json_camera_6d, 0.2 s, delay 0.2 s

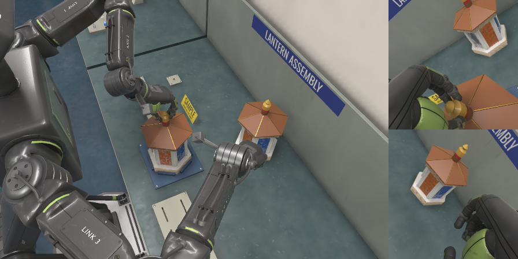R 130 106 825, 0 61 80, 60 -64 49, 17, tips 17 24 106, 17 69 108, 6 43 74, -10 40 66, -21 39 59. L -95 -42 939, 0 61 80, -82 46 -35, 19, tips 15 -30 124, 24 -65 125, 6 -65 124, -9 -40 60, -21 -40 54. Base. Camera 1731, 0 -61 -80
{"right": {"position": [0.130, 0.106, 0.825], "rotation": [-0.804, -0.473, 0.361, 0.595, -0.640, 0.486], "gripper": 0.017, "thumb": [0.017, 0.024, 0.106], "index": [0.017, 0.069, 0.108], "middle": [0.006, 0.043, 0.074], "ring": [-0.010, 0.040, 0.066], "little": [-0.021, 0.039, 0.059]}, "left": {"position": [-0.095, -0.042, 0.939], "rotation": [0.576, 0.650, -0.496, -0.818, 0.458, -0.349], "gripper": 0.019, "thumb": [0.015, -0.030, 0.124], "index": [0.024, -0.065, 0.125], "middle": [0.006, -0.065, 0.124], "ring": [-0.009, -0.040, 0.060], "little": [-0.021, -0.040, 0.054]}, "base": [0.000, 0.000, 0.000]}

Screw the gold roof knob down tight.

{"right": {"position": [0.130, 0.106, 0.825], "rotation": [-0.803, -0.474, 0.361, 0.596, -0.639, 0.486], "gripper": 0.017, "thumb": [0.016, 0.024, 0.106], "index": [0.017, 0.070, 0.108], "middle": [0.007, 0.043, 0.074], "ring": [-0.010, 0.040, 0.065], "little": [-0.021, 0.039, 0.059]}, "left": {"position": [-0.095, -0.042, 0.939], "rotation": [-0.171, 0.785, -0.595, -0.985, -0.137, 0.102], "gripper": 0.005, "thumb": [0.017, -0.046, 0.119], "index": [0.022, -0.055, 0.123], "middle": [0.006, -0.058, 0.122], "ring": [-0.010, -0.041, 0.057], "little": [-0.021, -0.041, 0.052]}, "base": [0.000, 0.000, 0.000]}
